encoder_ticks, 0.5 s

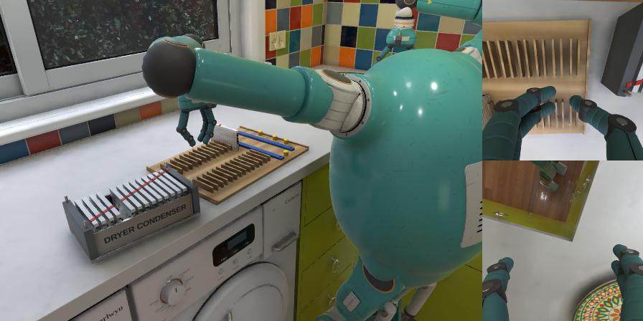R joints 72 105 -36 125 -63 99 -166, 311 -348 201, 1 0 -100, 84 54 1, 126, tips 0 -75 146, 12 74 147, -12 74 147. L joints 113 105 -98 121 -74 85 138, 348 388 128, 0 1 -100, -20 98 1, 18, tips 0 18 145, 12 -17 147, -12 -17 147. Torso joints 476. Base. Camera -514 767 525, 77 -46 -45, -52 -85 -3
2865,3237,1638,3472,1332,3178,157,126,0,-75,146,12,74,147,-12,74,147,3333,3246,932,3428,1212,3010,3616,18,0,18,145,12,-17,147,-12,-17,147,476,0,0,2048

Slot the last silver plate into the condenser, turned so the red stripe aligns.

2864,3237,1637,3472,1332,3177,156,126,0,-75,146,12,74,147,-12,74,147,3378,2986,898,3306,1249,2953,3765,17,0,18,145,12,-17,147,-12,-16,147,476,0,0,2048
